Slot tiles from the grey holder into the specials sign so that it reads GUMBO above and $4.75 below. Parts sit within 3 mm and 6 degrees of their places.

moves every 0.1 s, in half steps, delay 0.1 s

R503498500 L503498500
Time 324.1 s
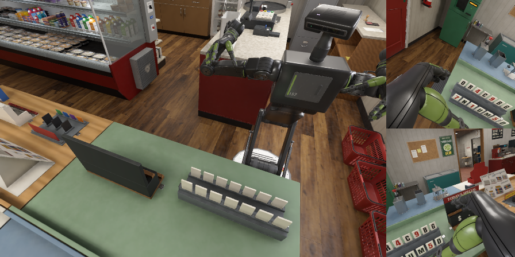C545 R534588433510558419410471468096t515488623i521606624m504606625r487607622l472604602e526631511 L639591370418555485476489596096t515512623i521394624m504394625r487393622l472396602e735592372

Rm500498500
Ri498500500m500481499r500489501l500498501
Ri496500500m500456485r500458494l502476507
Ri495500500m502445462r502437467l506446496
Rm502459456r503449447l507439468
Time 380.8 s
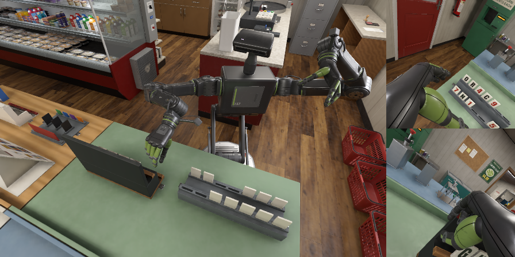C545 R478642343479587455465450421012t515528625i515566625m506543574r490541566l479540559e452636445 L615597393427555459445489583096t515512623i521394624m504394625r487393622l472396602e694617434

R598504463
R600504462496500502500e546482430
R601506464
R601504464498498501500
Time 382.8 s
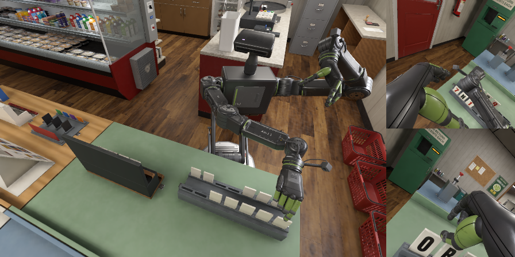C545 R582653304478582447469443424012t515528625i515566625m506543574r490541566l479540559e542635401 L616598393427555459445489583096t515512623i521394624m504394625r487393622l472396602e694617434

R502502499
hold
hold
hold
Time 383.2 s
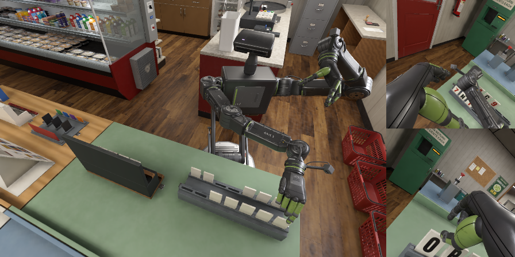C545 R582654303478582447469443424012t515528625i515566625m506543574r490541566l479540559e543635401 L615598393427555459445489583096t515512623i521394624m504394625r487393622l472396602e694617434

hold
R495498503
hold
hold
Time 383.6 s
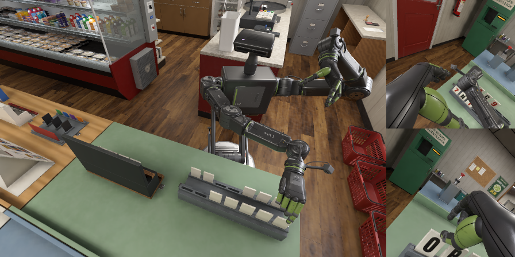C545 R582654304478582447470443424012t515528625i515566625m506543574r490541566l479540559e542635401 L616598393427555459445489583096t515512623i521394624m504394625r487393622l472396602e694617434

hold
R497508504
R497520504
R496532505
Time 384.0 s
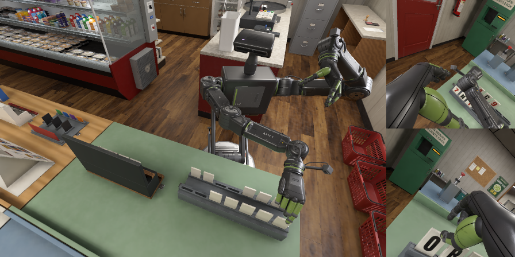C545 R582656304478582447469443424012t515528625i515566625m506543574r490541566l479540559e542637401 L616598393427555459445489583096t515512623i521394624m504394625r487393622l472396602e694617434

R497538504500502500500t500501500i500499500
R497536504t501506499i501496499m500501500
R500524504t500503500i500497500m500501501
R497512504t500504499i500497499m500501500
